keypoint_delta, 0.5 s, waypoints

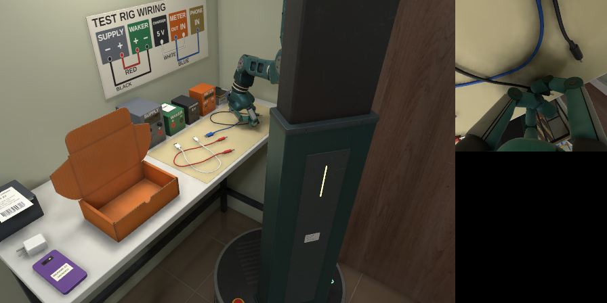R 83 640 1108, 34 94 0, 94 -34 2, 16, tips 0 30 106, 8 5 134, -9 5 134. Base. Camera 641, -1 57 82, 100 1 0

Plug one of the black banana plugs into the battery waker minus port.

R490473494523493512493502512t500500500i489494491m511494491
